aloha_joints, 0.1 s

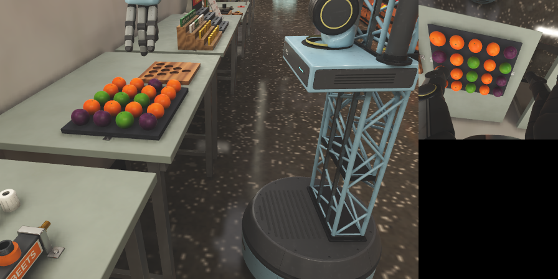R joints 9 19 19 111 -7 51 -74, 635 69 1088, 0 0 -100, 4 100 0, 148, tips 0 -87 176, 30 124 157, 0 84 179, -30 124 157. Torso joints 518. Camera 448 1068 1318, 1 -86 -51, -100 0 -2
[0.152, 0.324, 0.323, 1.939, -0.131, 0.898, -1.297, 0.97, 0.000, -0.087, 0.176, 0.030, 0.124, 0.157, 0.000, 0.084, 0.179, -0.030, 0.124, 0.157, 0.518]

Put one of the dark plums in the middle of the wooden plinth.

[0.127, 0.337, 0.310, 1.940, -0.132, 0.884, -1.216, 0.86, 0.000, -0.077, 0.175, 0.030, 0.124, 0.157, 0.000, 0.074, 0.178, -0.030, 0.124, 0.157, 0.518]
